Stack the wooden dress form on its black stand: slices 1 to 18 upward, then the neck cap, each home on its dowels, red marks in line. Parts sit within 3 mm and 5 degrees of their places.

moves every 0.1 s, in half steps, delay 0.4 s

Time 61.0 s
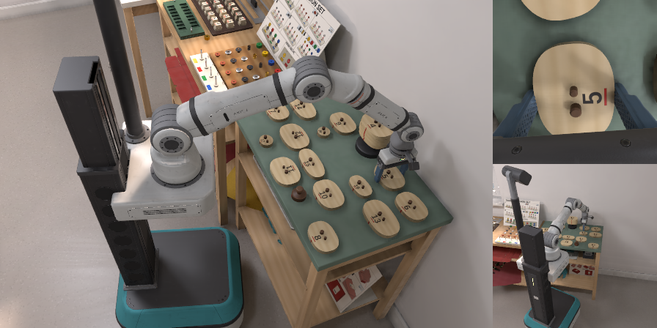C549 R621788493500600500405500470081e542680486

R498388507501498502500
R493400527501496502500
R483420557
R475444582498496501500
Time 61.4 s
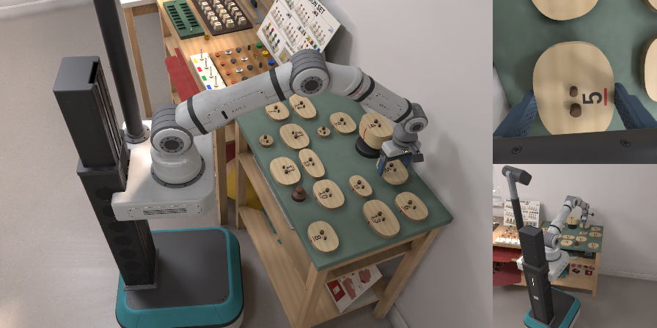C549 R621773493501600500405501469081e537671485

R471472597
R471492604500496500500
R472502601
R477508581502498499500
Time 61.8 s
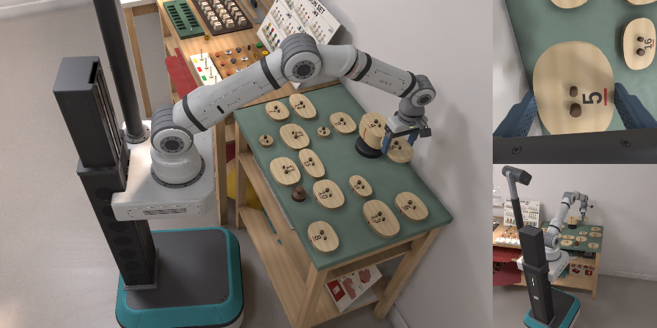C549 R618753502500600500406500467081e531662490

R486516547
R495514520501498502500
hold
R498502501
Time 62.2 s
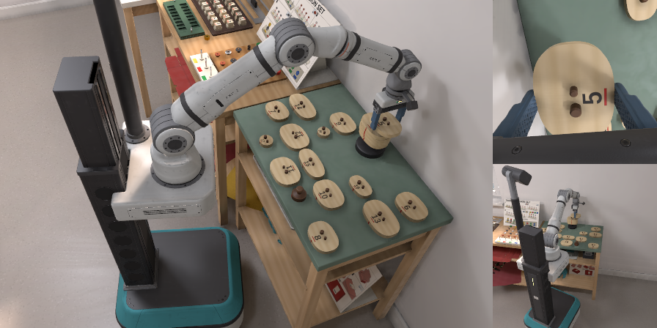C549 R612752523500600499407500464081e528661500

hold
R500498500
R501502502
R500510500
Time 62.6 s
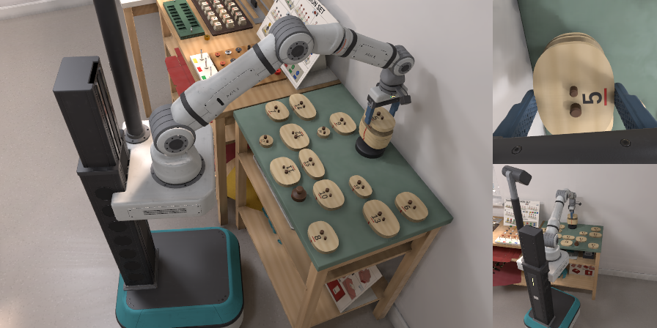C549 R611754528499600500407499463081e529662502

R500516500
R500518500
R500516500
R500512500
